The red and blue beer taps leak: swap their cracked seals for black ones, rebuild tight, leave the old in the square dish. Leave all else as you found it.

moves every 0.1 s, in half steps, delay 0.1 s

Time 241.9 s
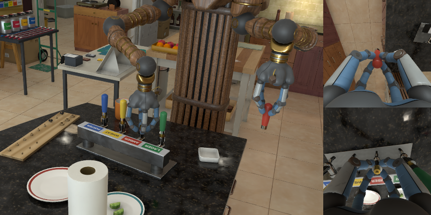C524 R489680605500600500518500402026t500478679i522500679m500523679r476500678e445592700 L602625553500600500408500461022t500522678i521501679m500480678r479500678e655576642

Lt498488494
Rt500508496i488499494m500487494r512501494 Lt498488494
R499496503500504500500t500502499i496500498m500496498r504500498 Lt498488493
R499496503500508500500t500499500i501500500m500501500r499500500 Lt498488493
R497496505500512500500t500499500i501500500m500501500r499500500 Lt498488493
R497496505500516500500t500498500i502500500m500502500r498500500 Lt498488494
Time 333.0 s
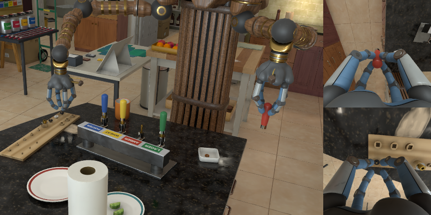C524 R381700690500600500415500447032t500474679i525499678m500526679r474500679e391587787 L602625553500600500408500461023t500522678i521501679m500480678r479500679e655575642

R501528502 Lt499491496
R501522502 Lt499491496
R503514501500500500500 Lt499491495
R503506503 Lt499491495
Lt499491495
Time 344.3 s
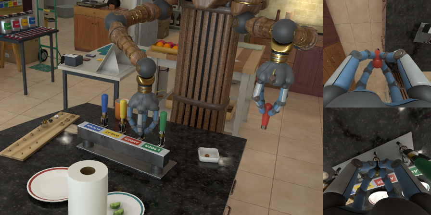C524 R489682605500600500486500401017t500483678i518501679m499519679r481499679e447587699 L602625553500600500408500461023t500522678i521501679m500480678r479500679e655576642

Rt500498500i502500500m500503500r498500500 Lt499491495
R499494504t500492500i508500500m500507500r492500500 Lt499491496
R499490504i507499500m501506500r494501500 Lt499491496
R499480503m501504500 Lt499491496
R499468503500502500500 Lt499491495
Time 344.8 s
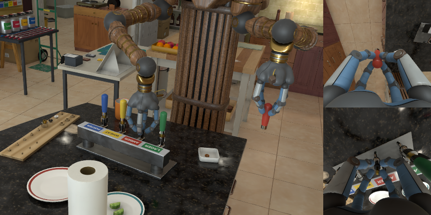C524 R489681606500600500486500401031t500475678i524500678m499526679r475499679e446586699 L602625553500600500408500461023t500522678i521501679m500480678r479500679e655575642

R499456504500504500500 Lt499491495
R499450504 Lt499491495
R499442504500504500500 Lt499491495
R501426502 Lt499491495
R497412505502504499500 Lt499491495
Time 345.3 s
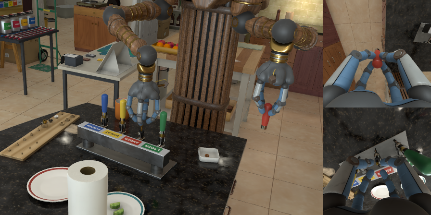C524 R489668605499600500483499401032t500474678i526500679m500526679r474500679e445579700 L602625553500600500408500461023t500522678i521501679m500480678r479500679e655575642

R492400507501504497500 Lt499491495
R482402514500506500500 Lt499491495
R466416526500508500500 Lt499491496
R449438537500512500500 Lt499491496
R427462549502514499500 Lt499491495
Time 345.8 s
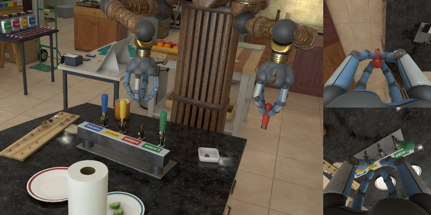C524 R484643609500600499477499403032t500474678i526500679m500526679r474500679e440566704 L602625553500600500408500461023t500522678i521501679m500480678r479500679e655575642

R417482556502516499500e444480549 Lt499491495
R412496558500518500500e441490553 Lt499491495
R410504560500518500500e442500554 Lt499491495
R410508560502516499500e445504558 Lt499491495
R410506560502516499500e451502556 Lt499491495
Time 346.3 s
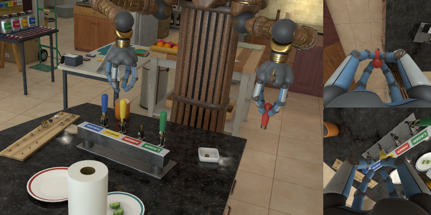C524 R461641624500600499462499408032t500474678i526500679m500526679r474500679e423560720 L602625553500600500408500461023t500522678i521501679m500480678r479500679e655575642

R410506560502518499500 Lt499491496r510500495
R409506563500518500500 Lt499491496
R409506563500516500500 Lt499491496
R410506560500516500500 Lt499491495
R410506560502518499500 Lt499491495
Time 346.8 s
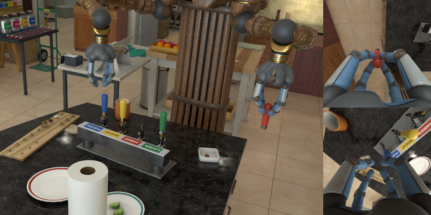C524 R436643640500600499447499415032t500474678i526500679m500526679r474500679e408559739 L602625553500600500408500461023t500522678i521501679m500480678r479500679e655575642

R410506560502518499500 Lt499491495
R410508560500516500500 Lt499491495
R410508560500516500500 Lt499491495
R411506562500518500500 Lt499491495
R411506562500518500500 Lt499491495
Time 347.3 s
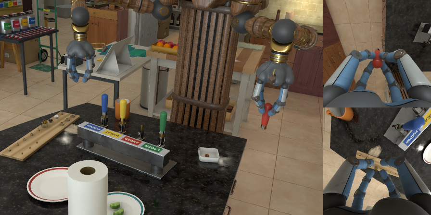C524 R411645656500600500434500425032t500474678i526500679m500526679r474500679e399560758 L602625553500600500408500461023t500522678i521501679m500480678r479500678e655575642

R410506560501518502500 Lt499491495
R412510560501518502500 Lt499491496
R414518559500516500500 Lt499491496
R421532555500516500500 Lt499491495
R433552545500514500500 Lt499491495
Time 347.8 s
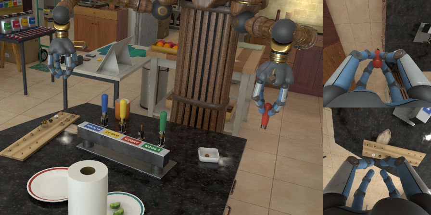C524 R386649672500600499422500437032t500474678i526500679m500526679r474500679e394562775 L602625553500600500408500461023t500522678i521501679m500480678r479500678e655575642

R450572535501510502500 Lt499491495
R469590522501508502500 Lt499491495
R487600511500506500500 Lt499491495
R497604505501504502500 Lt499491495
R503600503501504502500 Lt499491496
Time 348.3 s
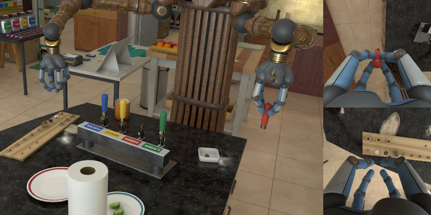C524 R376673678501600500417501444032t500474678i526500679m500526679r474500679e392574780 L602625553500600500408500461023t500522678i521501679m500480678r479500678e655575642

R504592501 Lt499491496
R501578502499504503500 Lt499491496
R501560504 Lt499491495
R501540504498502501500 Lt499491495
R503520501 Lt499491495
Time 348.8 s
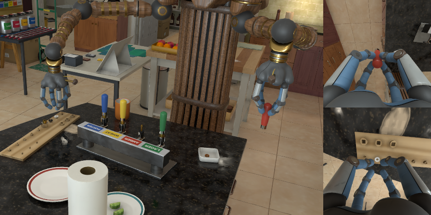C524 R376695678500600500416500446032t500474678i526500679m500526679r474500679e392587776 L602625553500600500408500461023t500522678i521501679m500480678r479500678e655575642

R503508501 Lt499491495
R503502501 Lt499491495
Lt499491495
Lt499491495
R501498502 Lt499491495
Lt499491496
Lt499491496
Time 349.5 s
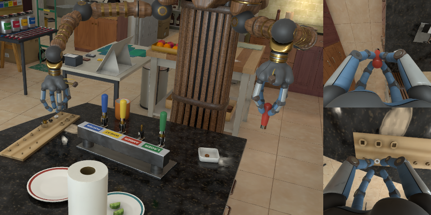C524 R376697678500600500415500447032t500474678i526500679m500526679r474500679e392589776 L602625553500600500408500461023t500522678i521501679m500480678r479500678e655575642

Lt499491495
Lt499491495
Lt499491495
Lt499491495
R503498501 Lt499491495
Lt499491495
Lt499491496
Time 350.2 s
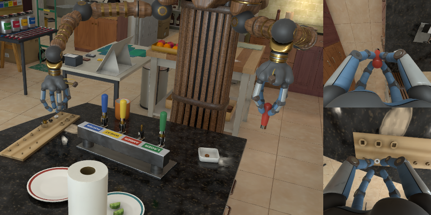C524 R376697678500600500415500447032t500474678i526500679m500526679r474500679e392589776 L602625553500600500408500461023t500522678i521501679m500480678r479500678e655575642

Lt499491496
Lt499491496
R503500501 Lt499491495
R503506501 Lt499491495
R501516502 Lt499491495
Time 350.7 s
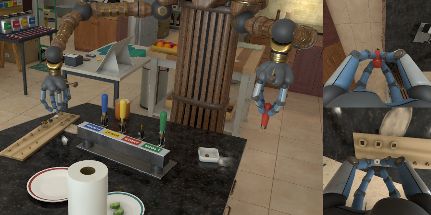C524 R377697678500600500415500447032t500474678i526500679m500526679r474500679e392589776 L602625553500600500408500461023t500522678i521501679m500480678r479500678e655575642

R501524502 Lt499491495
R501530502 Lt499491495
R501530502 Lt499491495
R503526503 Lt499491495
R501518504 Lt499491495
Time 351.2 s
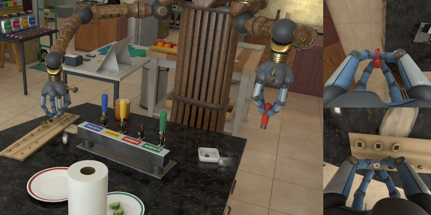C524 R377705678500600500415500447032t500474678i526500679m500526679r474500679e393593774 L602625553500600500408500461023t500522678i521501679m500480678r479500678e655575642

R501512502 Lt499491496
R501506502 Lt499491496
R501502502 Lt499491496
Lt499491495
Lt499491495
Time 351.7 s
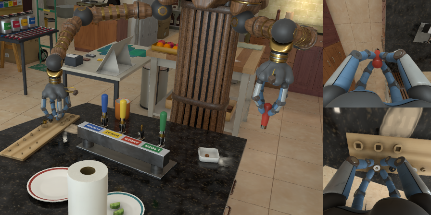C524 R377708678500600500415500447032t500474678i526500679m500526679r474500679e393595774 L602625553500600500408500461023t500522678i521501679m500480678r479500678e655575642

Rt500501501i499500501m500498500r502500500 Lt499491495
Rt500504501i496500501m500494500r506500500 Lt499491495
R501498504t500505500i495500500 Lt499491495
Rt500506499i494500499m500494499r506500499 Lt499491495
Rt500506499i493500499m500494499r506500499 Lt499491495
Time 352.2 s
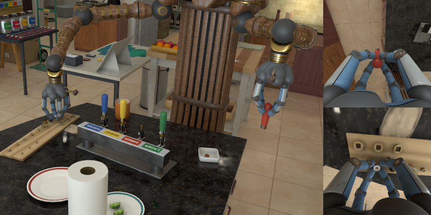C524 R377708678500600500415500447024t500478679i522500679m500522679r479500679e393595774 L602625553500600500408500461023t500522678i521501679m500480678r479500678e655575642

Rt500505500m500494500r506500500 Lt499491496
Rt500504500i495500500 Lt499491496
Rt500501499i497500498m500497498r503500498 Lt499491496
Rt500505496i491500495m500492494r508500494 Lt499491495
Rt500509494i486500491m500486491r514500491 Lt499491495
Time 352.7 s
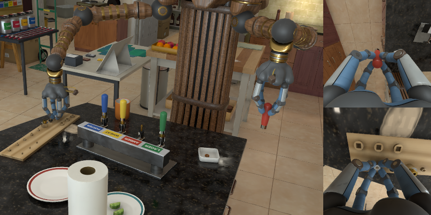C524 R377707678500600500415500447016t500482679i518500679m500518679r482500679e393595774 L602625553500600500408500461023t500522678i521501679m500480678r479500678e655575642

R501498502i486500492m500486492 Lt499491495
R501488502t500509495 Lt499491495
R501476502 Lt499491495
R501460504 Lt499491495
R501448504500498500500 Lt499491495
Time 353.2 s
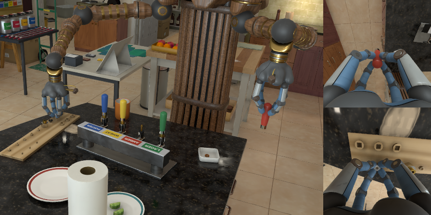C524 R377704678500600500415500447014t500483678i517500678m500517678r483500678e393594774 L602625553500600500408500461023t500522678i521501679m500480678r479500678e655575642

R501428502500496500500 Lt499491496
R503412501502496499500 Lt499491496
R502400499500496500500 Lt499491496
R503396501500496500500 Lt499491495
R501392502500496500500 Lt499491495
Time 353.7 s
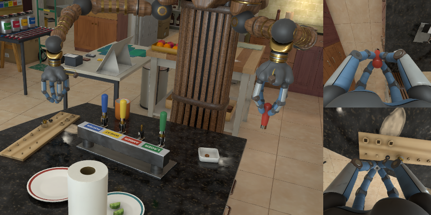C524 R377682678499600500417499444014t500483678i517500678m500517678r483500678e392581778 L602625553500600500408500461023t500522678i521501679m500480678r479500678e655575642

R503392501501494497500 Lt499491495
R511396494501494497500 Lt499491495
R523402486502494499500 Lt499491495
R542418474500490500500 Lt499491495
R560436464500488500500 Lt499491495
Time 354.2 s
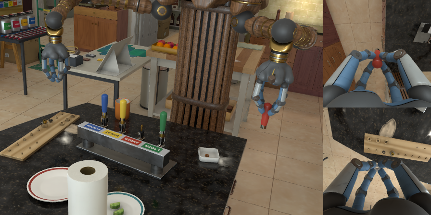C524 R380654676500600500421500439014t500483678i517500678m500517678r483500678e392565779 L602625553500600500408500461023t500522678i521501679m500480678r479500678e655575642

R575456453502486499500 Lt499491496r509500496
R586474447501484497500 Lt499491496
R589486444500482500500 Lt499491496
R587490445500482500500 Lt499491495
R590490446499482498500 Lt499491495
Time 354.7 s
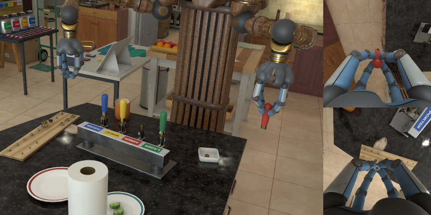C524 R402645661500600501431500428014t500483678i517500678m500517678r483500678e396560767 L602625553500600500408500461023t500522678i521501679m500480678r479500679e655575642

R590492446499484498500 Lt499491495
R590492446498484501500 Lt499491495
R589490444498484501500 Lt499491495
R589490444499482498500 Lt499491495
R587490445499482498500 Lt499491496
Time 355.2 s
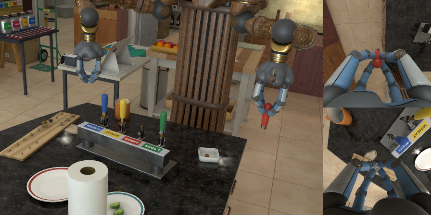C524 R427643646500600500443500418014t500483678i517500678m500517678r483500678e403559749 L602625553500600500408500461023t500522678i521501679m500480678r479500679e655575642

R586490447498484501500 Lt499491496
R588490446498484501500 Lt499491495
R588490446500482500500 Lt499491495
R588492446499482498500 Lt499491495
R588492446497484499500 Lt499491495
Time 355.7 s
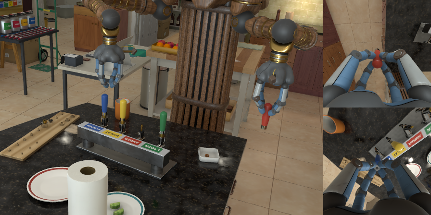C524 R451641629500600501458501409014t500483678i517500678m500517678r483500678e414560730 L602625553500600500408500461023t500522678i521501679m500480678r479500679e655575642

R586492447498484501500 Lt499491495
R586492447498484501500 Lt499491495
R588492446498482501500 Lt499491496
R585504450498484501500 Lt499491496
R578520454499484498500 Lt499491496
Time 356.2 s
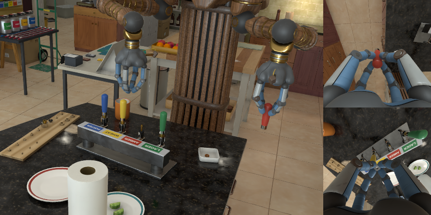C524 R476639613500600500473500404014t500483678i517500678m500517678r483500678e431562711 L602625553500600500408500461023t500522678i521501679m500480678r479500679e655575642

R560544464499486498500 Lt499491495
R542566474498490501500 Lt499491495
R525578488498492501500 Lt499491495
R511580496497494499500 Lt499491495
R501568502497496499500 Lt499491495
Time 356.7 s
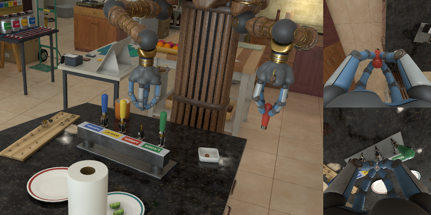C524 R489655605500600501484501401014t500483678i517500678m500517678r483500678e445571700 L602625553500600500408500461023t500522678i521501679m500480678r479500679e655575642

R497550505498496501500 Lt499491495
R499530504 Lt499491495
R501514504 Lt499491496
R499504504 Lt499491496
Lt499491496
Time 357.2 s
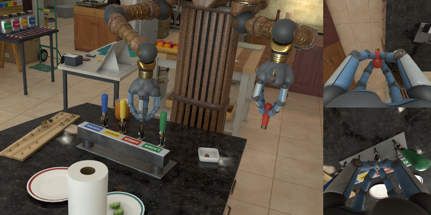C524 R489666605500600500486500401014t500483678i517500678m500517678r483500678e446578699 L602625553500600500408500461023t500522678i521501679m500480678r479500679e655575642

Lt499491495
Lt499491495
R499498503 Lt499491495
Lt499491495
Lt499491495
Lt499491495
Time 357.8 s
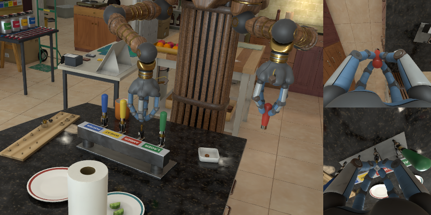C524 R489666605500600500486500401014t500483678i517500678m500517678r483500678e445578699 L602625553500600500408500461023t500522678i521501679m500480678r479500679e655575642

Lt499491495
Lt499491495
Lt499491496
Lt499491496
Lt499491496
Lt499491495m500514492
R497498505 Lt499491495
Lt499491495
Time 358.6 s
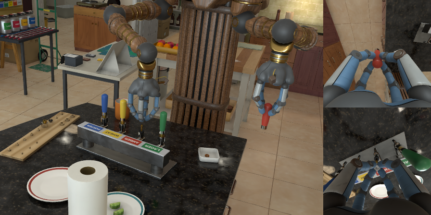C524 R489666605500600500486500401014t500483678i517500678m500517678r483500678e445578699 L602625553500600500408500461023t500522678i521501679m500480678r479500679e655575642

R497498505 Lt499491495
Lt499491495
R499498504 Lt499491495
Lt499491495
R499502504 Lt499491495
R499512504 Lt499491495
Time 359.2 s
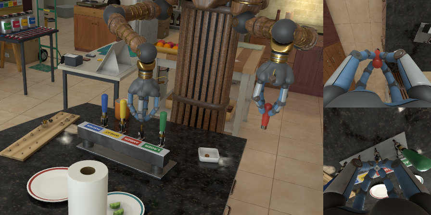C524 R489666605500600500486500401014t500483678i517500678m500517678r483500678e445578700 L602625553500600500408500461023t500522678i521501679m500480678r479500679e655575642

R500522506i487499493m500487493r514499492 Lt499491496
R499526504 Lt499491496
R499524504 Lt499491495
R499518504 Lt499491495
R499512504 Lt499491495
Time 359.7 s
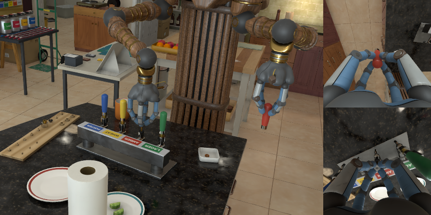C524 R489673605500600500486500401014t500483678i517499678m500517678r483499678e445581699 L602625553500600500408500461023t500522678i521501679m500480678r479500679e655575642

R499508504 Lt499491495
R499506504 Lt499491495
Lt499491495
Lt499491496
Lt499491496
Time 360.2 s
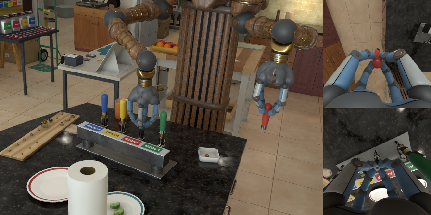C524 R489675605500600500486500401014t500483678i517499678m500517678r483499678e446583699 L602625553500600500408500461023t500522678i521501679m500480678r479500679e655575642

Lt499491496
R499502503 Lt499491495
R499508503 Lt499491495
R499514504 Lt499491495
R499518504 Lt499491495
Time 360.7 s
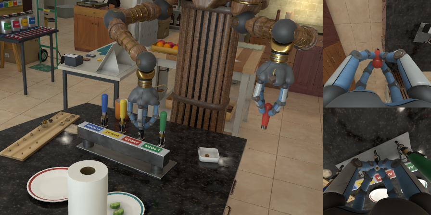C524 R489676605500600500486500401014t500483678i517499678m500517678r483499678e446583699 L602625553500600500408500461023t500522678i521501679m500480678r479500679e655575642

R499520504 Lt499491495
R499520503 Lt499491495
R499516503 Lt499491496m500514493
R499512504 Lt499491496
R499508504 Lt499491496
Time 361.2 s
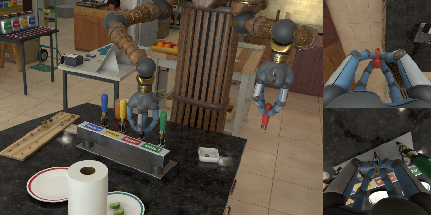C524 R489682605500600500486500401014t500483678i517499678m500517678r483499678e447587699 L602625553500600500408500461023t500522678i521501679m500480678r479500679e655575642

Lt499491495
Lt499491495
Lt499491495
Lt499491495i490500495r510500495
Rt500505497i492500496m500493496r508500496 Lt499491495
R499500504t500501499i499500499m500499499r501500499 Lt499491495
Rt500499500i501500500m500501500r499500500 Lt499491496
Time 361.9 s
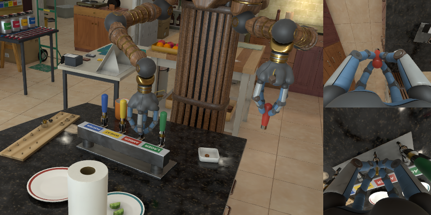C524 R489682605500600500486500401015t500483678i517499678m500517678r483499678e447587699 L602625553500600500408500461023t500522678i521501679m500479678r479500679e655575642

R499500504t500499500i501500500m500501500r499500500 Lt499491496m500515492
R499498504t500498500i502500500m500502500r498500500 Lt499491495i490499495
Rt500497500i503500500m500503500r498500500 Lt499491495
R499496504t500492500i509500500m500509500r491500500 Lt499491495
R499490504t500491500i510500500m500510500r490501500 Lt499491495
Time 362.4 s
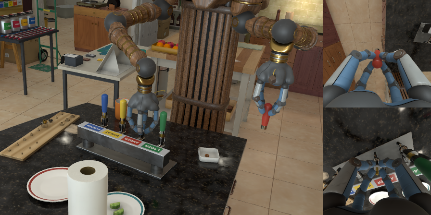C524 R489682605500600500486500401021t500479678i520499678m500520678r480499678e447587699 L602625553500600500408500461023t500522678i521501679m500479678r479500679e655575642

R499480503t500493501m500508501 Lt499491495
R499468503r495501501 Lt499491495
R499456504r498500501 Lt499491496
R499450504t500499500 Lt499491496
R499444504500502500500m500501500e507470496 Lt499491496e486500494
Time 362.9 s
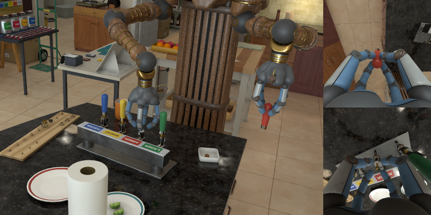C524 R489674605500600500486500401039t500471679i529499678m500529679r471500679e446583699 L602625553500600500408500461023t500522678i521501679m500480678r479500679e655575642

R499430503 Lt499491495
R497414503 Lt499491495
R494404506500502500500 Lt499491495
R482404510500504500500 Lt499491495
R466414517500508500500 Lt499491495
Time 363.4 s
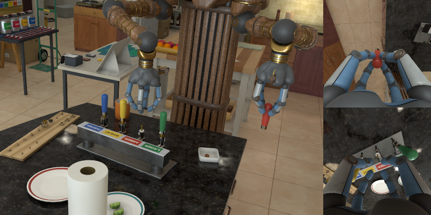C524 R488653606500600500484500401040t500470679i530499678m500530679r470500679e444571701 L602625553500600500408500461023t500522678i521501679m500479678r479500679e655575642

R447432525500512500500 Lt499491495
R426456532501514497500 Lt499491495
R411478537501516497500 Lt499491496
R403492540500518500500 Lt499491496
R402502542500520500500 Lt499491496
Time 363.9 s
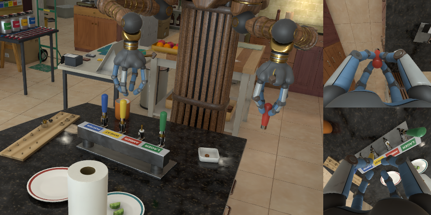C524 R470640613500600500471500404040t500470679i530499678m500530679r470500679e433562710 L602625553500600500408500461023t500522678i521501679m500480678r479500679e655575642

R403506544502520499500 Lt499491495
R403506544502520499500 Lt499491495
R402504542500518500500 Lt499491495
R402504542500518500500 Lt499491495
R403506544501520502500 Lt499491495
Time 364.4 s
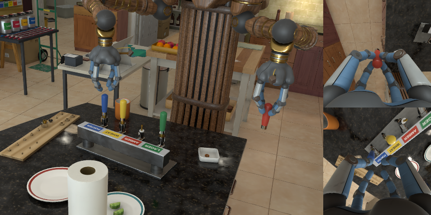C524 R443641624500600500454500411040t500470679i530499678m500530679r470500679e418562725 L602625553500600500408500461023t500522678i521501679m500479678r479500679e655575642

R402506542501520502500 Lt499491495
R402504542500518500500 Lt499491495
R402504542500518500500 Lt499491496
R402506542500520500500 Lt499491496
R402506542500520500500e482506529 Lt499491496
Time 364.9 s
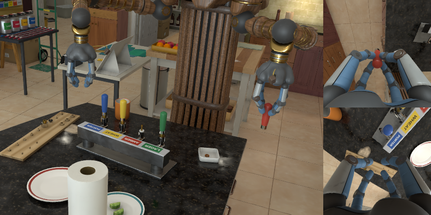C524 R416643635500600500439500421040t500470679i530499678m500530679r470500679e408563739 L602625553500600500408500461023t500522678i521501679m500480678r479500679e655575642

R402504542500520500500 Lt499491495
R404504541501518502500 Lt499491495
R405506543501518502500 Lt499491495
R404508541500520500500 Lt499491495
R408518540500520500500 Lt499491495
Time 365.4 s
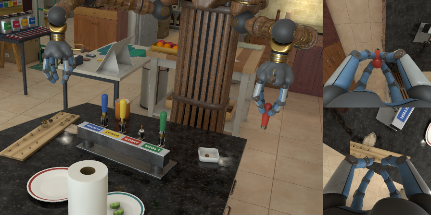C524 R389645645500600500425500434040t500470679i530499678m500530679r470500679e402564749 L602625553500600500408500461023t500522678i521501679m500479678r479500679e655575642

R416534538501516502500 Lt499491495
R432554530499514503500 Lt499491496
R450572522499510503500 Lt499491496
R471588516501506502500 Lt499491496
R488598508500504500500 Lt499491495
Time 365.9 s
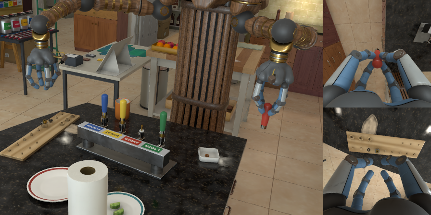C524 R369659653500600500417500445040t500470679i530499678m500530679r470500679e399572753 L602625553500600500408500461023t500522678i521501679m500480678r479500679e655575642

R497604505 Lt499491495
R501600504499502503500 Lt499491495
R503590503 Lt499491495
R503576503 Lt499491495
R503558503 Lt499491495
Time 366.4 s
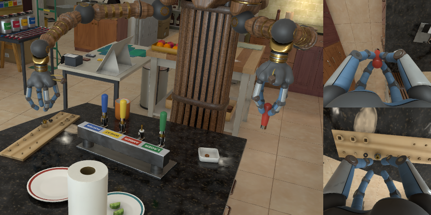C524 R368686654500600500416501446040t500470679i530499678m500530679r470500679e400587751 L602625553500600500408500461023t500522678i521501679m500479678r479500679e655575642

R501538502 Lt499491496
R501520502500502500500 Lt499491496
R503508501 Lt499491495
R501502502 Lt499491495
Lt499491495
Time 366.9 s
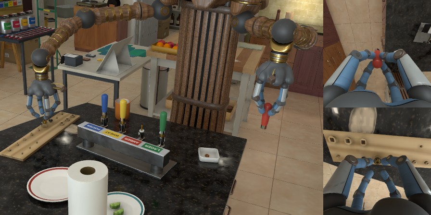C524 R368695653500600500415501447040t500470679i530499678m500530679r470500679e401593749 L602625553500600500408500461023t500522678i521501679m500479678r479500679e655575642

R501498504 Lt499491495
Lt499491495
Lt499491496
Lt499491496
Lt499491496
Lt499491495
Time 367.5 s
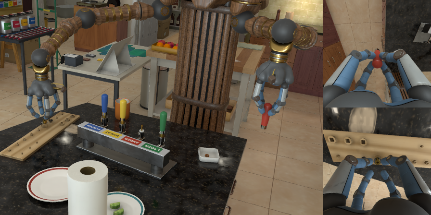C524 R368695654500600500415500447040t500470679i530499678m500530679r470500679e401593749 L602625553500600500408500461023t500522678i521501679m500480678r479500679e655575642

Lt499491495
Lt499491495
R503498501 Lt499491495
Lt499491495
Lt499491495i490498495
Lt499491496
